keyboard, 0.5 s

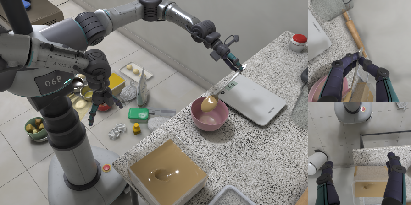R -134 583 486, 0 100 0, 73 0 69, 83, tips 0 -50 96, 8 49 97, -8 49 97. L 270 550 640, 64 33 -70, -16 -83 -54, 0, tips 0 3 95, 8 -3 96, -8 -5 97. Camera 1512, 0 74 67, 100 0 0

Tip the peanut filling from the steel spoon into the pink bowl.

L> a2 r3 s1 i1 l2
